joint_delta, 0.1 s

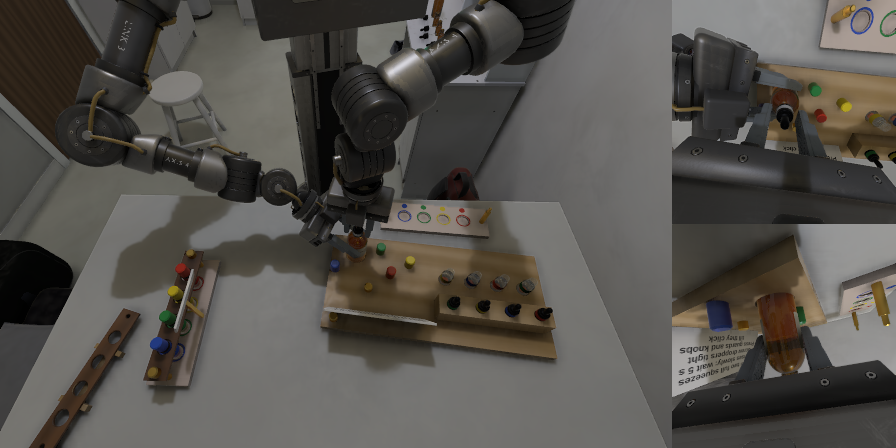R joints 46 40 -98 108 8 -26 55, 482 -68 66, 53 67 -53, -79 62 0, 43. L joints 85 -13 -108 72 -73 1 146, 480 -72 124, 0 0 -100, 50 87 0, 32. Torso joints 792. Base. Camera 799 -193 666, -53 13 -84, 25 97 -1

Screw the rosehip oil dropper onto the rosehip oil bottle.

R500500500500500500500490 L493501511494490492549468 B500500500
